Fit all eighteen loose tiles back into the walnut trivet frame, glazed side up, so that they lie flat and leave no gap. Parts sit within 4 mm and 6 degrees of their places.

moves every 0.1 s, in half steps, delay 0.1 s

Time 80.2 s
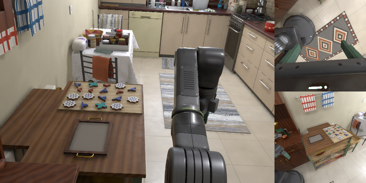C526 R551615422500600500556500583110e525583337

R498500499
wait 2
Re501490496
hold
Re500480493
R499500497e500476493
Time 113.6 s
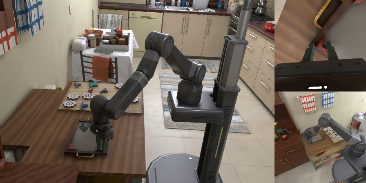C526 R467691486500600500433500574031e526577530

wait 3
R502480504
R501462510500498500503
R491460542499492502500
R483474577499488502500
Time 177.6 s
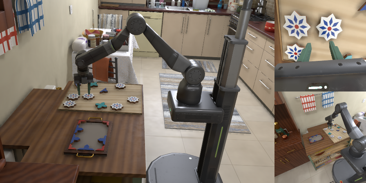C526 R424682611500600500595500530048e498571599

R466502599500492500500
R464502598502492501500
R464504598502492501500
R464504598500492500500
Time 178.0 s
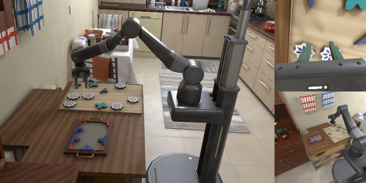C526 R416683633500600500593500536048e493580610

R465506597500492500500
R468508589502492501500
R475512570501492503500
R483512551501492503500
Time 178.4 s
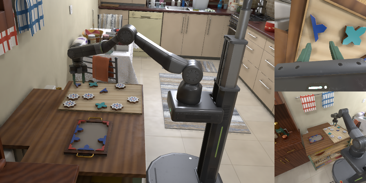C526 R408685653500600500591500542048e488593621

R492508526
R498502506
hold
hold
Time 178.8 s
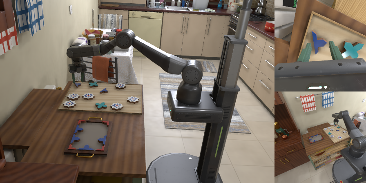C526 R406686658500600500590500544048e487597623

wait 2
R502498497
R501498496
hold
R502498497
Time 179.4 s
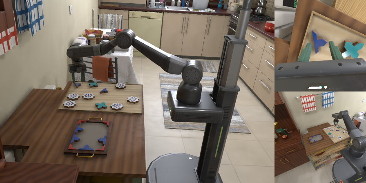C526 R406686658499600500590500544048e487597622

hold
hold
R503504499
R504512501498498499500
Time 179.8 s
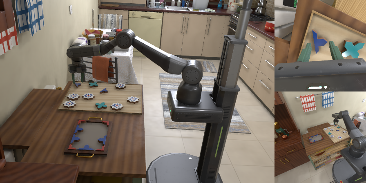C526 R406686658499600500590500544048e487597622

R504516501
R503516499
R501512498
hold
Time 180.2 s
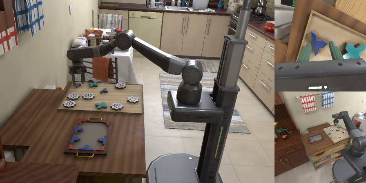C526 R407690658500600500589500545048e486599623

R503500499
R503498499502500501482
hold
R501496498500500500500
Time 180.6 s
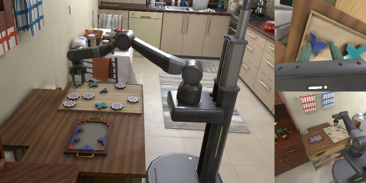C526 R407691658500600500589500545048e486599623

R501498498
hold
hold
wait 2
R504478498
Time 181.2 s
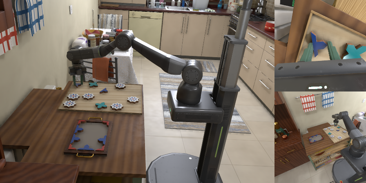C526 R406691658500600500589500545038e486599623

R504462493500496500500
R513464473500484500500
R523482451500470500500
R529488435500464500500
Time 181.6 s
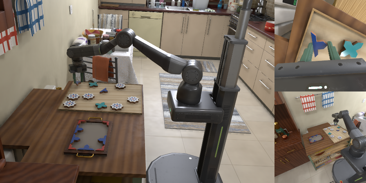C526 R408685654500600500585500552038e489591620

R531492432500464500500
R532494430500462500500
R531494432500462500500
R531494432500464500500
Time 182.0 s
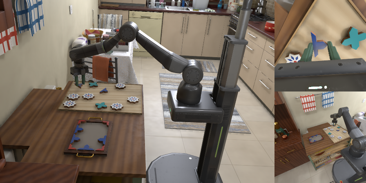C526 R414684640500600500567500574038e493581612

R532496430500464500500
R532496430500462500500
R532496430500462500500
R531496432500464500500
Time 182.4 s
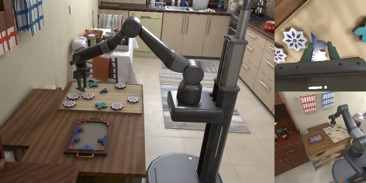C526 R421683625500600500544500590038e497573603

R531496432500464500500
R531498432500464500500
R532498430498462499500
R531496432498462499500
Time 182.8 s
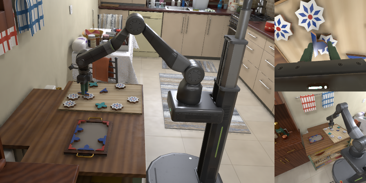C526 R427683610500600500518500598038e501568595

R532498433500464500500
R532498433500464500500
R532498430500464500500
R531498432500462500500
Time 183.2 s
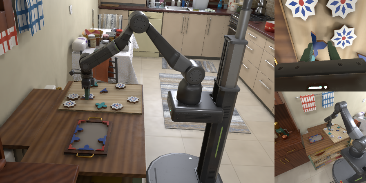C526 R434683595500600500490500599038e505564587

R531498432500462500500
R532498433500464500500
R531498432500464500500
R531498432498462499500
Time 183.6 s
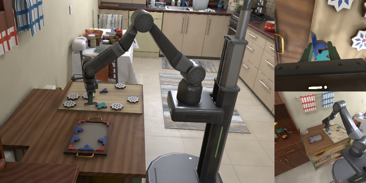C526 R440683580500600501463499593038e509561579

R532498433498462499500
R532500433500464500500
R531500432500464500500
R531500432500464500500
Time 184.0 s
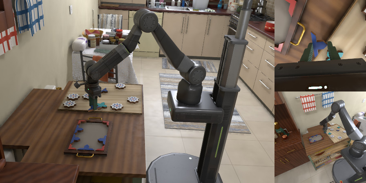C526 R447683565500600501439500579038e513560571

R530498433500462500500
R531498434498462499500
R532500433498464499500
R532500433500464500500
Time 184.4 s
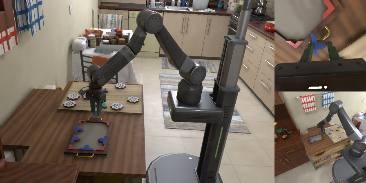C526 R453683550500600500419500559038e517559563

R532500433500462500500
R531500434499462502500
R530502436497464501500
R526502443498464499500
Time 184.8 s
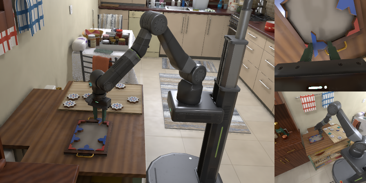C526 R460684535499600500406499534038e522559556

R523502451500464500500
R520502463500462500500
R514502476500464500500
R508502488500478500500
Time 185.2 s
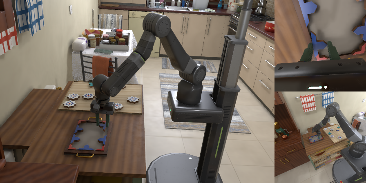C526 R464685525500600500400500506038e524560551

hold
hold
hold
hold
hold
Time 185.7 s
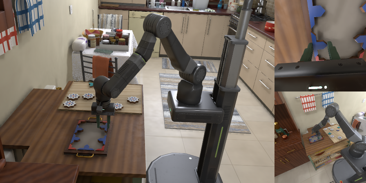C526 R464685524500600500400500500038e524561551

R501498506
hold
hold
hold
R502506501
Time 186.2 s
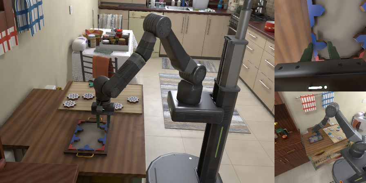C526 R464685525500600500400500500038e524561551

R502514501
R502518501
R502516501
R504512501
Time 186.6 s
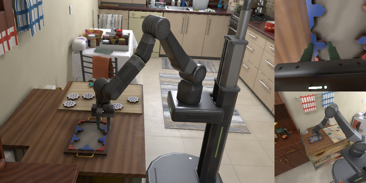C526 R464689525500600500400500500038e523563550

R506506502
hold
R503500502
hold
R503500502498502499510
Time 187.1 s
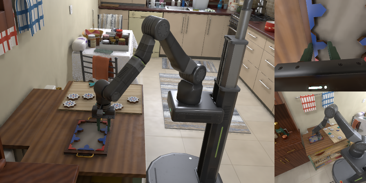C526 R465690525500600500400500501038e522563549

R503500502498500499507
R503500502500500500500
hold
hold
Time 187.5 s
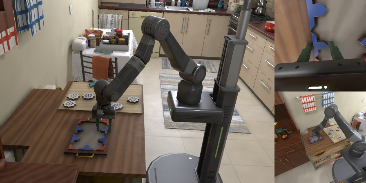C526 R465690525500600500400500501048e522563549

hold
hold
hold
R501476503
R501458510
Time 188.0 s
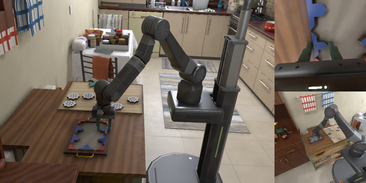C526 R465689525500600500400500501045e523562550

R498460547500506500503
R494474585500510500500
R493484605500512500500
R494490611500512500500
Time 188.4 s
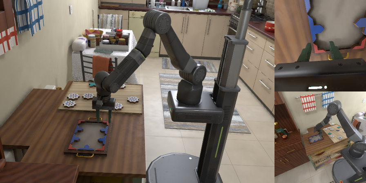C526 R464683540500600500400500507048e524556559

R493492613500512500500
R492494614500512500500
R493494613500512500500
R491496612502512501500
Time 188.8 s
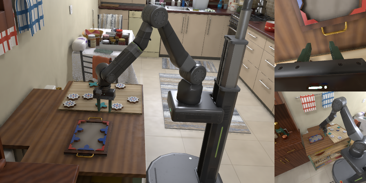C526 R462682564500600499401500516048e521552572

R491498612502512501500
R493498613500512500500
R492498614500512500500
R490500613502510501500
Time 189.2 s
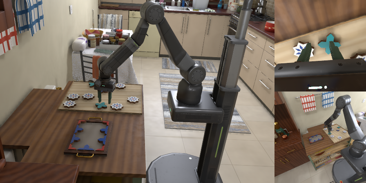C526 R459681588500600499403500525048e518551585

R491502612503510499500
R494502611503512499500
R493502613500512500500
R491504612500512500500
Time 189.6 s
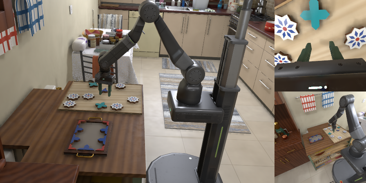C526 R457682612500600499406500533048e515553598

R491508609502512501500
R493512601502512501500
R495512583502512501500
R497514558500510500500
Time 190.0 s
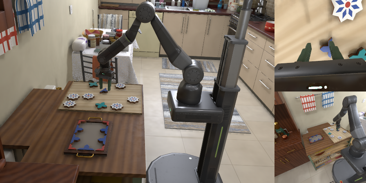C526 R455685634500600500409500542048e512556610

R500510529500506500500
R502504508
hold
R501498498
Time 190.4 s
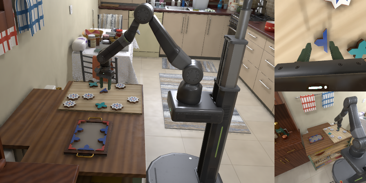C526 R455686638500600499410500544048e511558612

hold
hold
R502498497
R501498496
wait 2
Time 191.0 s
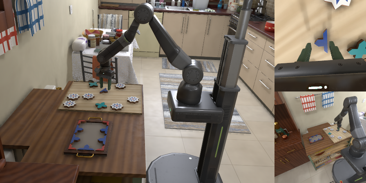C526 R455686638500600500410500544048e511558612

hold
R503506499
R502514501
R502518501
R500516500
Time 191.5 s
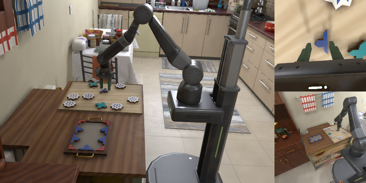C526 R455688638500600500410500544048e509559612

R501510498
R501506498
R503502499
hold
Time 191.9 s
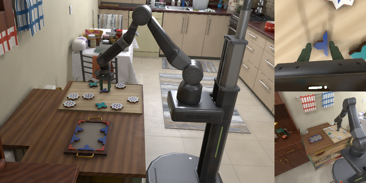C526 R455691638500600500410500544048e508560613

R503498499500502500482
hold
hold
hold
